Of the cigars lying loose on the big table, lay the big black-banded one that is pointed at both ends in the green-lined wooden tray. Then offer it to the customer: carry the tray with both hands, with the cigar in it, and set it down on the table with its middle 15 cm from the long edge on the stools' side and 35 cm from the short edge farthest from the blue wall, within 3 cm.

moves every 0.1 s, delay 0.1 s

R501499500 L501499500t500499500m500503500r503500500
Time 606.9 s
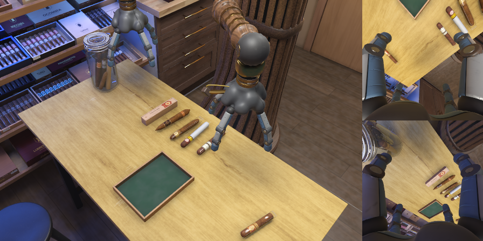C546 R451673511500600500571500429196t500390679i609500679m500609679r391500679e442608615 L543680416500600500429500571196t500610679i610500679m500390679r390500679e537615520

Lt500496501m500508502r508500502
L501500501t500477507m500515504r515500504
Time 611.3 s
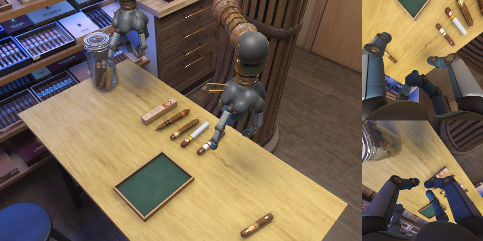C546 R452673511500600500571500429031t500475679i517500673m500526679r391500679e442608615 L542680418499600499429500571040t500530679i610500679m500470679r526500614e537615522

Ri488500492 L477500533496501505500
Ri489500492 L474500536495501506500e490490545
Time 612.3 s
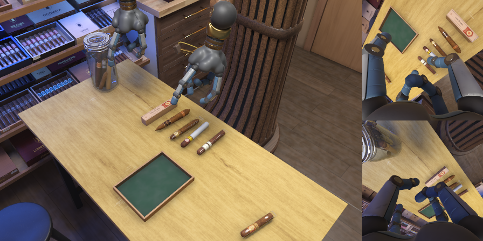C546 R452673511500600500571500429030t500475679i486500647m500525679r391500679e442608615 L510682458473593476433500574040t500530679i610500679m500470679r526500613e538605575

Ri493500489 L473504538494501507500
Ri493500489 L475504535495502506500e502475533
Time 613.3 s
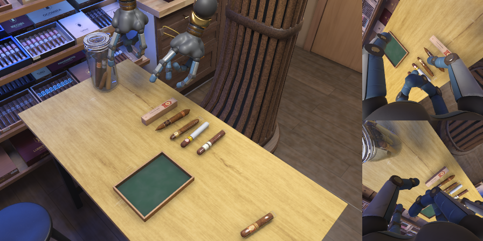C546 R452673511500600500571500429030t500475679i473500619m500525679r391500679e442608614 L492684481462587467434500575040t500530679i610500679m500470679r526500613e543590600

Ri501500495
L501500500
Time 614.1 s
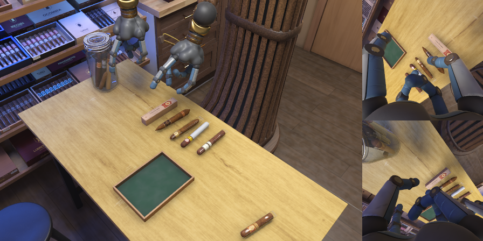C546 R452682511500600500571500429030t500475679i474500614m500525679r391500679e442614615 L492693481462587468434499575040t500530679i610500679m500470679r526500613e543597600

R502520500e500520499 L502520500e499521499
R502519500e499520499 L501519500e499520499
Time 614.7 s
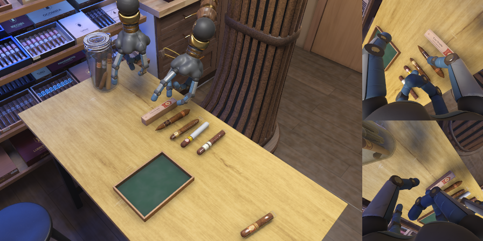C546 R452696511500600500571500429030t500475679i474500613m500525679r391500679e443628615 L492707481462587467434500575040t500530679i610500679m500470679r526500613e543611599

R502518500e499519500 L502518500e499519500
R502518500e499520499 L501518500e498519500
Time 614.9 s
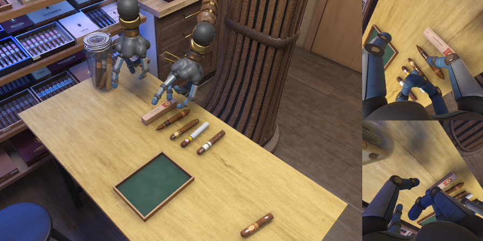C546 R452700511500600500571500429030t500475679i474500613m500525679r391500679e443632615 L492711481462587467434500575040t500530679i610500679m500470679r526500613e544616599

R501516500e499520499 L501517500e498519500
R501511500e498517499 L501512500e498516501
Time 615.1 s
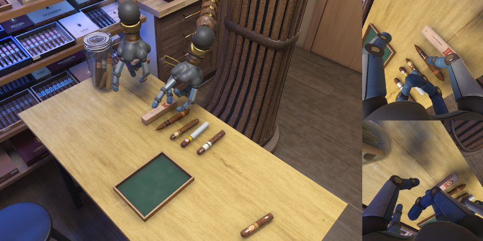C546 R452704511500600500571500429030t500475679i474500613m500525679r391500679e443637614 L492716481462587467434499575040t500530679i610500679m500470679r526500613e543620599

R501505500e498509499 L501505500e498508500
Le498501500
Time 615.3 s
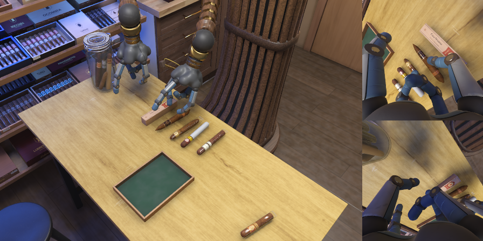C546 R452707511500600500571500429030t500475679i474500613m500525679r391500679e442641614 L492718481462587467434499575040t500530679i610500679m500470679r526500613e543624600

hold
hold
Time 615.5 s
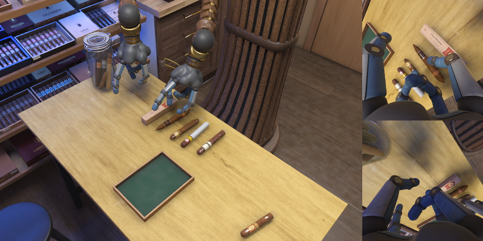C546 R452706511500600500571500429030t500475679i474500613m500525679r391500679e442641614 L492718481462587467434500575040t500530679i610500679m500470679r526500613e543624600

hold
L502514500499501500500
L502527500
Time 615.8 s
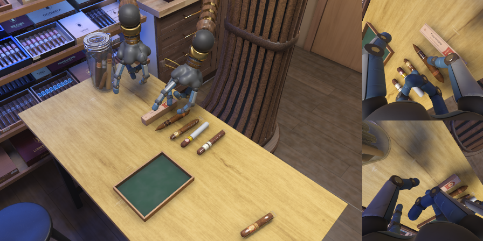C546 R452706511500600500571500429030t500475679i474500613m500525679r391500679e442641614 L492718481462587467434499575040t500530679i610500679m500470679r526500613e543624600

L502530500
L501527500
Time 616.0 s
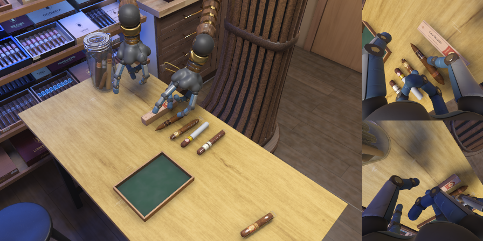C546 R452707511500600500571500429030t500475679i474500613m500525679r391500679e442641614 L492724481462587467435500576040t500530679i610500679m500470679r526500613e545627598

L501522500
L501515500
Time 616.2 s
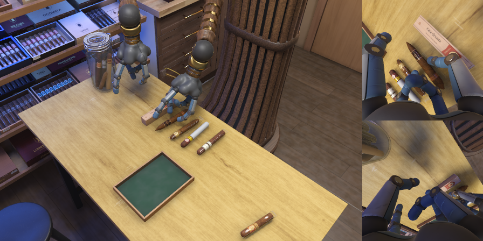C546 R452706511500600500571500429030t500475679i474500613m500525679r391500679e442641614 L492730481462586467435500576040t500530679i610500679m500470679r526500613e546630597

L502507500
hold
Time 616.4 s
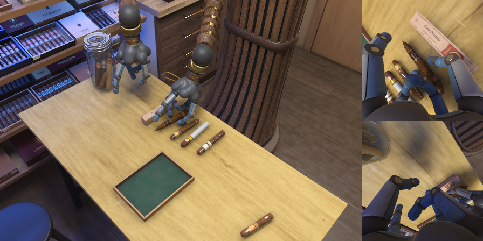C546 R452707511500600500571500429030t500475679i474500613m500525679r391500679e442641614 L492734481462586467435500576040t500530679i610500679m500470679r526500613e546631596

hold
hold
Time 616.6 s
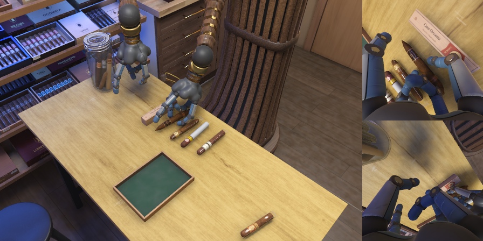C546 R452707511500600500571500429030t500475679i474500613m500525679r391500679e442641614 L492735481462586467435500576040t500530679i610500679m500470679r526500613e547632595

Lt500497500m500502500
hold
hold
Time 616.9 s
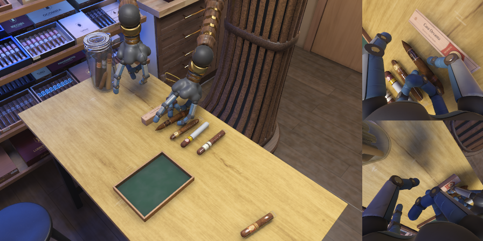C546 R452707511500600500571500429030t500475679i474500613m500525679r391500679e442641614 L492735481462586467435500576038t500529679i610500679m500471679r526500613e547632595

Lt500497500m500502500
Lt500497500m500502500
Lt500497500m500502500
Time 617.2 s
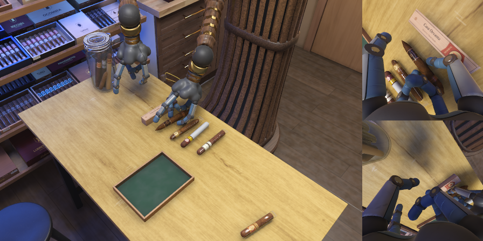C546 R452707511500600500571500429030t500475679i474500613m500525679r391500679e442641614 L492735481462586467435500576035t500527679i610500679m500472679r526500613e547632595

Lt500497500m500502500
Lt500497500m500502500
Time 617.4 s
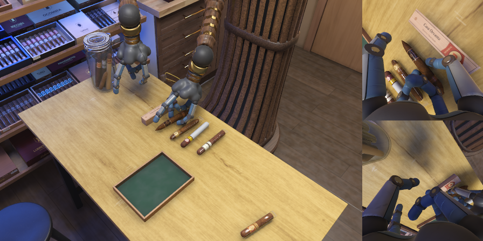C546 R452707511500600500571500429030t500475679i474500613m500525679r391500679e442641614 L492735481462586467435500576031t500524679i610500679m500474679r526500613e546632595

Lt500497500m500502500
Lt500497500m500502500
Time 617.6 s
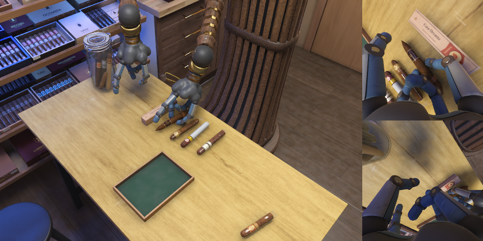C546 R452707511500600500571500429030t500475679i474500613m500525679r391500679e442641614 L492735481462586467435500576029t500523679i610500679m500474679r526500613e546632595

Lt500497500m500502500
Lt500497500
R501500499 L501497500t500497500
